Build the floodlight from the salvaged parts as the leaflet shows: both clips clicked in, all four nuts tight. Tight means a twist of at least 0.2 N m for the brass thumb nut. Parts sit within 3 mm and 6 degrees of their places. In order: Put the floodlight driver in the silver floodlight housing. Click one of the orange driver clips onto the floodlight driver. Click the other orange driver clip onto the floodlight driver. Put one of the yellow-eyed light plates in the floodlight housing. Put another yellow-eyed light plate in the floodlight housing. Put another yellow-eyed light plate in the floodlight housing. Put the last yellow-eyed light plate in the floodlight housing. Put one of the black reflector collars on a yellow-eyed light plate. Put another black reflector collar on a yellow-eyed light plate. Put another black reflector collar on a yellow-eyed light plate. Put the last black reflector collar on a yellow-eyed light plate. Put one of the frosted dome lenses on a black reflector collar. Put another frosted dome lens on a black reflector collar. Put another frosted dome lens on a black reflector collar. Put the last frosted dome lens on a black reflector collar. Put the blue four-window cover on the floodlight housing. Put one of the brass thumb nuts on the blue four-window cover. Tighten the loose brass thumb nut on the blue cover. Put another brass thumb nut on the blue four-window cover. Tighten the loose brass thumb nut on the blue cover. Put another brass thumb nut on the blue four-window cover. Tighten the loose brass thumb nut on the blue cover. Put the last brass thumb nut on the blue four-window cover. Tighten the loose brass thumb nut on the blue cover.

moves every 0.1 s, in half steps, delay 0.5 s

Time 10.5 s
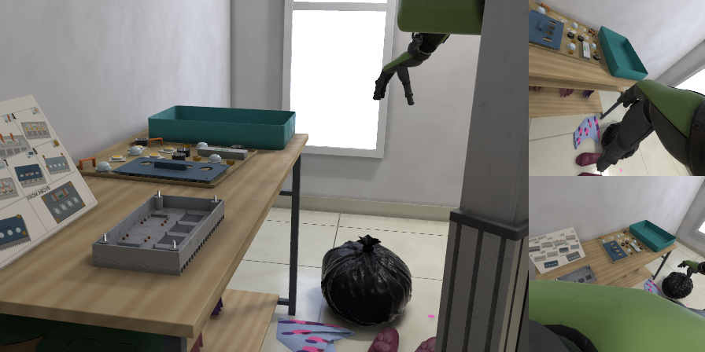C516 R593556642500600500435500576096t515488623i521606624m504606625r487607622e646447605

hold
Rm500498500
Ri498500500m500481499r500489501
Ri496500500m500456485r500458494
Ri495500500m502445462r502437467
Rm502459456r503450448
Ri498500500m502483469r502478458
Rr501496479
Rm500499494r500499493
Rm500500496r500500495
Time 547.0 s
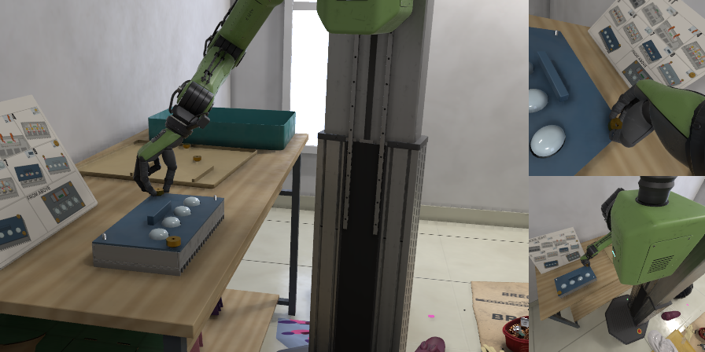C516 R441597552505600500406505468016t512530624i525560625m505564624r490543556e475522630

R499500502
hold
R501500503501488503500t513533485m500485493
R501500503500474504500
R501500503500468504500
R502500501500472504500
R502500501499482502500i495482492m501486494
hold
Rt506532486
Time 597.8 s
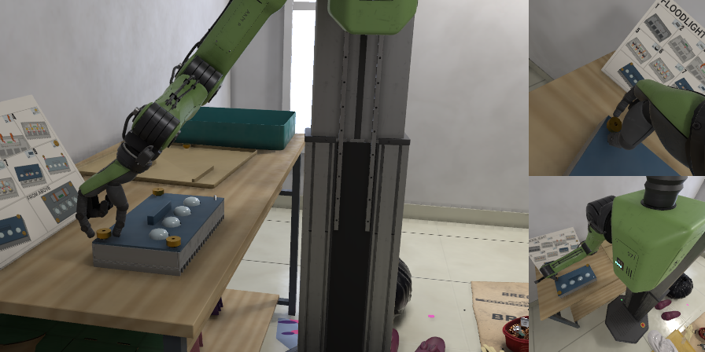C516 R427596487501600499400501503016t506525624i524569625m507545570r490541562e464535560

R500500500t508505500
Rt509505499i494495498
Rt510505498i494495497
Rt511505498i493495497
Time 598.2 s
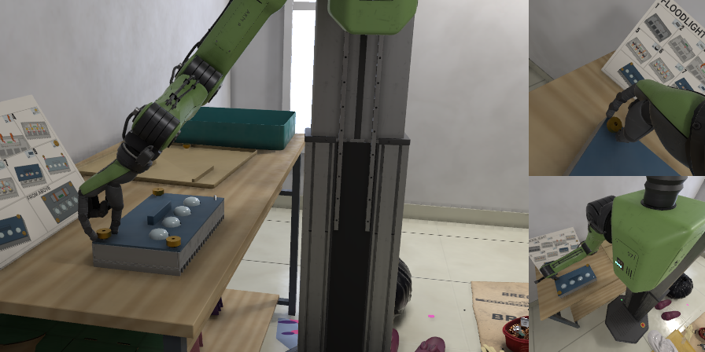C516 R427597488501600499400501503002t501535624i530559625m507545570r490541562e464535560

Rt511506498i493494497
Rt511508497i493493497
Rt510509497
Rt508510497i497492498
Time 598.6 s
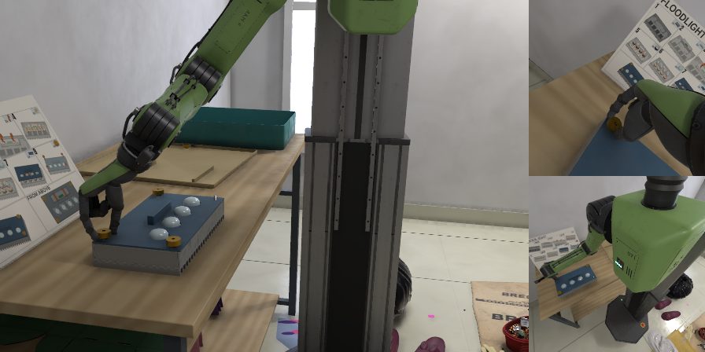C516 R427596487501600499400501503005t503533624i527560626m507545570r490541562e464535560

Rt504500500i498502500
Rt503497500i499505500
Rt502496500i499505500
Rt497497500i503504500
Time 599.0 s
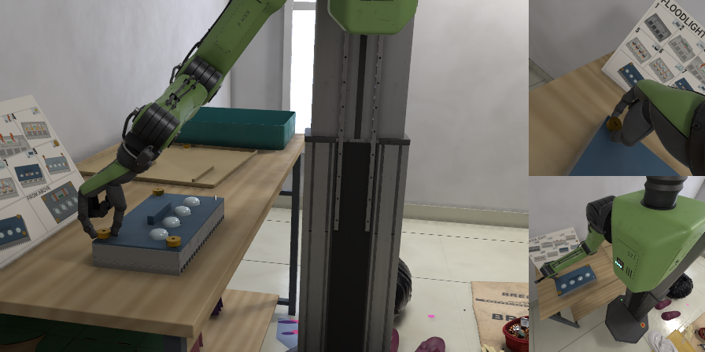C516 R427597488501600499400501503011t512528624i518564625m507545570r490541562e464535560

Rt489500500i510500500
Rt483505500i515495500
Rt485508500i514492500
Rt493509499i507492499
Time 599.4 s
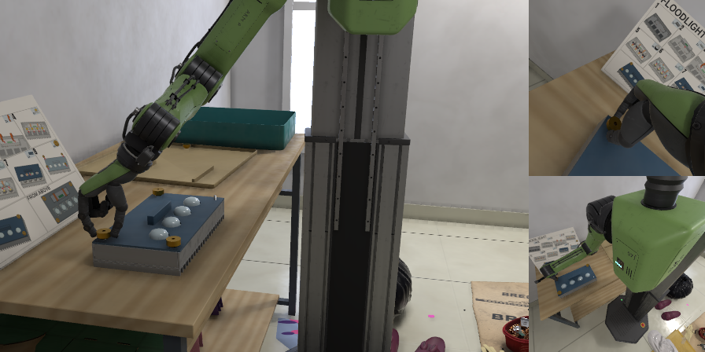C516 R427597488501600499400501503015t516526624i515567625m507545570r490541562e464535560

Rt502510499i499491499
Rt507510499i494490498
Rt509507500i494492498
Rt508505500i495494498
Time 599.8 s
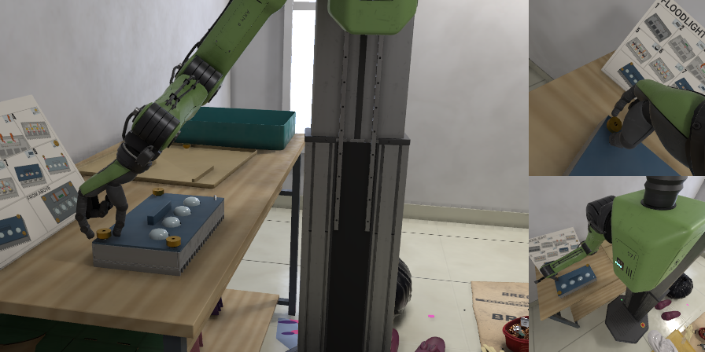C516 R427597488501600499400501503014t503527624i528567625m507545570r490541562e464535560

Rt509505499i495495498
Rt509505499i494495498
Rt510505498i494495497
Rt511506498i493494497
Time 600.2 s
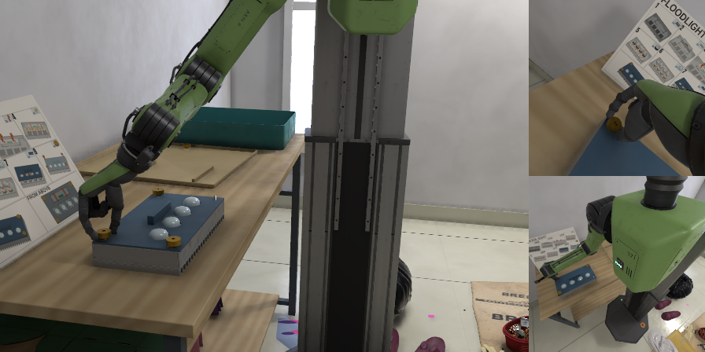C516 R427597488501600499400501503002t501535624i529558625m507545570r490541562e464535560

Rt511507497i493493497
Rt511509497i494492497
Rt509510497i496492498
Rt505500500i498501501
